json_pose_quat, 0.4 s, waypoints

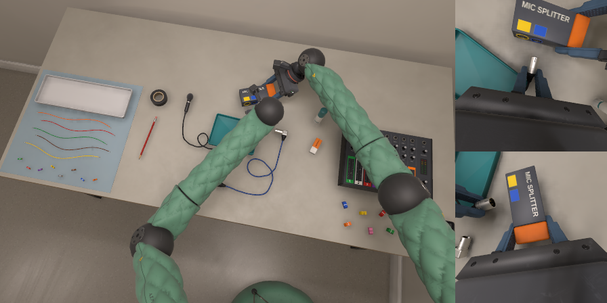R 990 80 800, -12 61 -79, 98 20 0, 57. L 886 116 819, 36 4 -93, 21 -98 4, 18. Camera 423 225 1843, 31 0 -95, 0 -100 0
{"right": {"position": [0.990, 0.080, 0.800], "rotation": [0.253, -0.598, -0.732, -0.207], "gripper": 0.057}, "left": {"position": [0.886, 0.116, 0.819], "rotation": [0.000, 0.978, 0.106, 0.182], "gripper": 0.018}}

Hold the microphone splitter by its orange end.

{"right": {"rotation": [0.252, -0.598, -0.731, -0.209], "gripper": 0.047}, "left": {"position": [0.890, 0.117, 0.817], "rotation": [-0.001, 0.980, 0.106, 0.168], "gripper": 0.000}}
